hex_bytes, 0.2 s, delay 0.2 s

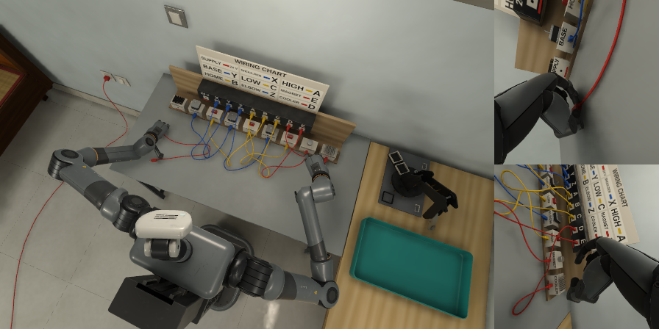R 287 1103 392, 43 84 33, -41 -14 90, 16, tips 18 23 107, 26 69 109, 6 44 75, -13 40 67. L -454 1304 654, -34 85 41, -60 14 -79, 0, tips 17 -32 107, 25 -55 109, 6 -43 72, -13 -40 64. Base. Camera 2108, 0 94 34, 100 0 0

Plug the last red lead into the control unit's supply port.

800800800800800800D4780080080080080080080080080080080080076378567D82A7FE86AFF48008008008008008008007FF7E87FF8007DD800800800
